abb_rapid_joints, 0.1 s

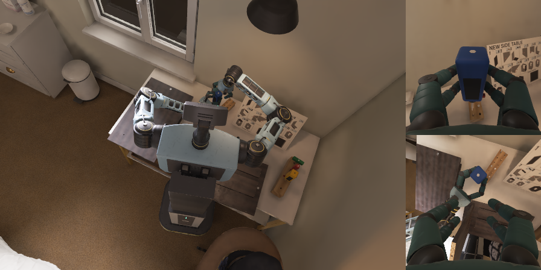R joints 72 32 -66 104 -105 95 -25, 482 -67 1202, 13 17 -98, 2 -99 -16, 50, tips 18 -33 131, 19 33 131, -19 33 131, -19 -34 131. L joints 67 21 -118 84 -49 -38 -138, 550 -59 1035, 72 -65 -26, -67 -74 0, 34, tips 19 24 130, 19 -27 131, -19 -27 131, -19 24 131. Torso joints 911. Base. Camera -350 6 2448, 41 -1 -91, 15 -98 8
T_ROB_R: MoveAbsJ [71.9,32.1,-65.7,103.7,-105.0,95.5,-24.9], vmax, fine, tool0;
T_ROB_R: g_MoveTo 49.8;
T_ROB_R: Set_thumb [18.4,-33.1,130.9];
T_ROB_R: Set_index [18.6,33.0,130.9];
T_ROB_R: Set_middle [-18.6,33.2,130.8];
T_ROB_R: Set_ring [-18.6,-33.6,131.1];
T_ROB_L: MoveAbsJ [66.8,20.7,-118.4,84.1,-48.8,-37.5,-138.3], vmax, fine, tool0;
T_ROB_L: g_MoveTo 34.2;
T_ROB_L: Set_thumb [18.6,23.9,130.2];
T_ROB_L: Set_index [18.6,-26.5,130.9];
T_ROB_L: Set_middle [-18.6,-26.8,131.0];
T_ROB_L: Set_ring [-18.6,23.7,130.7];
Set_torso [911.4];
Set_base [0.0,0.0,0.0];

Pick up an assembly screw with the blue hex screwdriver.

T_ROB_R: MoveAbsJ [71.9,32.1,-65.7,103.8,-105.0,95.4,-24.8], vmax, fine, tool0;
T_ROB_R: g_MoveTo 50.2;
T_ROB_R: Set_thumb [18.4,-33.0,130.9];
T_ROB_R: Set_index [18.6,33.6,131.0];
T_ROB_R: Set_middle [-18.6,33.1,130.9];
T_ROB_R: Set_ring [-18.6,-33.5,131.0];
T_ROB_L: MoveAbsJ [63.1,11.7,-116.5,69.8,-51.4,-34.0,-133.7], vmax, fine, tool0;
T_ROB_L: g_MoveTo 19.3;
T_ROB_L: Set_thumb [18.6,-14.1,109.1];
T_ROB_L: Set_index [18.6,28.4,85.9];
T_ROB_L: Set_middle [-18.6,28.3,87.3];
T_ROB_L: Set_ring [-18.6,-28.8,88.8];
Set_base [-0.1,0.1,0.0];
